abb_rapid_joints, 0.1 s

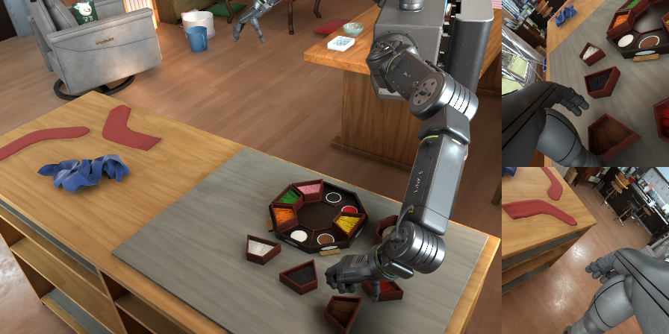R joints 123 26 -112 98 -98 67 -106, 565 -60 1135, 0 0 -100, 100 0 0, 81, tips 13 -10 103, 18 89 104, 3 90 105, -11 90 102, -24 88 86. L joints 62 121 -117 54 -2 69 70, 49 728 956, 0 0 -100, -99 16 0, 67, tips 13 0 105, 20 -79 105, 5 -79 105, -8 -33 55, -18 -33 50. Torso joints 741. Base. Camera -20 1296 1681, 34 -73 -59, -93 -36 -9
T_ROB_R: MoveAbsJ [122.9,26.4,-112.3,98.5,-97.7,66.8,-105.6], vmax, fine, tool0;
T_ROB_R: g_MoveTo 80.6;
T_ROB_R: Set_thumb [12.5,-10.4,103.3];
T_ROB_R: Set_index [17.7,89.0,104.3];
T_ROB_R: Set_middle [3.3,89.6,105.3];
T_ROB_R: Set_ring [-10.5,89.9,102.2];
T_ROB_R: Set_little [-23.7,87.8,85.8];
T_ROB_L: MoveAbsJ [61.6,120.9,-117.4,53.8,-2.4,69.0,70.0], vmax, fine, tool0;
T_ROB_L: g_MoveTo 66.9;
T_ROB_L: Set_thumb [12.9,0.2,104.9];
T_ROB_L: Set_index [20.2,-79.3,105.2];
T_ROB_L: Set_middle [5.3,-79.2,105.3];
T_ROB_L: Set_ring [-7.8,-33.2,55.0];
T_ROB_L: Set_little [-17.7,-32.5,49.7];
Set_torso [740.5];
Set_base [0.0,0.0,0.0];

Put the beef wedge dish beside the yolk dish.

T_ROB_L: MoveAbsJ [64.2,117.5,-120.1,51.5,-2.0,68.3,69.4], vmax, fine, tool0;
T_ROB_L: g_MoveTo 67.0;
T_ROB_L: Set_thumb [12.9,0.1,104.9];
T_ROB_L: Set_index [20.2,-79.8,105.1];
T_ROB_L: Set_middle [5.3,-79.8,105.2];
T_ROB_L: Set_ring [-7.9,-33.2,54.6];
T_ROB_L: Set_little [-17.3,-32.5,49.1];
Set_base [0.1,0.0,0.0];
